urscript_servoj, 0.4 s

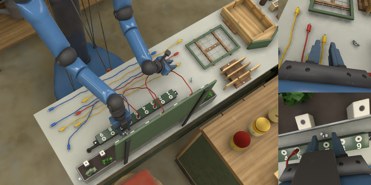R joints -13 26 70 -5 -76 15, 655 -106 73, 35 -1 -94, -3 -100 0, 38. L joints -9 9 79 -49 -96 -83, 485 319 56, 0 76 -64, 100 0 0, 26. Torso joints 757. Base. Camera 997 -348 1620, -28 25 -93, 56 83 6
servoj([-0.2227, 0.4456, 1.2217, -0.0914, -1.3224, 0.2635]) # right
rq_move(152) # right
servoj([-0.1645, 0.1577, 1.3797, -0.8616, -1.6711, -1.4399]) # left
rq_move(186) # left
set_torso([0.757])
set_base([0.000, 0.000, 0.0000])

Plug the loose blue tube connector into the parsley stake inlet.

servoj([-0.2257, 0.4741, 1.1571, -0.0784, -1.2898, 0.2280]) # right
servoj([-0.1642, 0.1587, 1.3779, -0.8615, -1.6709, -1.4396]) # left
